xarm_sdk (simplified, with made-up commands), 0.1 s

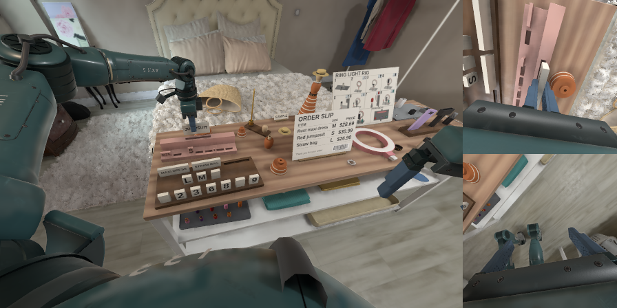R 338 -243 903, 0 0 -100, 0 -100 0, 110. L 569 319 776, 0 0 -100, 89 46 0, 10. Base. Head 17 44. Camera 108 24 1143, 69 21 -70, 29 -96 0
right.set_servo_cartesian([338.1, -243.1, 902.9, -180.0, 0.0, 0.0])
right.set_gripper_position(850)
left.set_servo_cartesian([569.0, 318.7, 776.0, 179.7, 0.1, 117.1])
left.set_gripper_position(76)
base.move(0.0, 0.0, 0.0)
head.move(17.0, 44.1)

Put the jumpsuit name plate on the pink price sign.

left.set_servo_cartesian([568.3, 317.4, 757.0, 179.8, 0.1, 117.3])
left.set_gripper_position(0)
base.move(-0.1, 0.0, 0.0)
